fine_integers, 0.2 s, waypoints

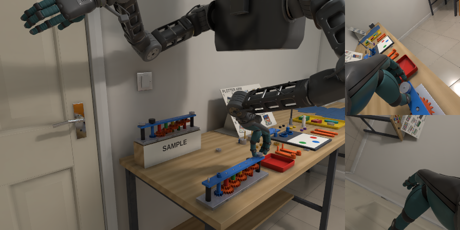R 745 -135 534, 53 -72 -44, 75 64 -15, 96, tips 15 -12 123, 21 106 124, 4 106 125, -13 107 122. L 123 128 94, 0 0 -100, 99 -13 0, 34, tips 15 -23 124, 24 -71 126, 6 -71 125, -10 -40 66. Base. Camera 923 579 451, -62 -75 -23, -77 64 -2
74461,-13546,53441,7899,19477,-6852,9600,1495,-1202,12307,2112,10564,12424,394,10632,12533,-1255,10667,12163,12259,12780,9436,-23592,-20745,-52,3391,1514,-2252,12420,2419,-7149,12576,608,-7137,12502,-1037,-4006,6587,0,0,0

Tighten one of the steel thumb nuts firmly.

74455,-13503,53405,7903,19475,-6863,9600,1492,-1200,12307,2112,10562,12425,393,10631,12533,-1256,10666,12164,12259,12762,9436,-17801,-25974,93,3372,1501,-2265,12420,2418,-7130,12573,607,-7143,12498,-1038,-4000,6538,-6,-3,-1
